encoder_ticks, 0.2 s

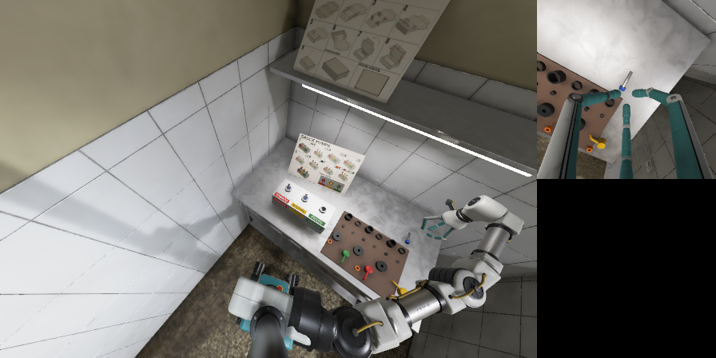R joints 83 60 -73 29 -101 91 -103, 562 -687 162, 0 0 -100, -32 -95 0, 25, tips 0 -19 200, 16 10 200, -16 9 199. Torso joints 435. Base. Camera 48 8 1097, 51 17 -84, 31 -95 -1
2991,2734,1214,2377,899,3088,875,25,0,-19,200,16,10,200,-16,9,199,435,0,0,2048

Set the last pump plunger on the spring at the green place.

3004,2736,1182,2378,923,3082,876,24,0,-19,200,16,10,200,-16,10,200,420,0,0,2048
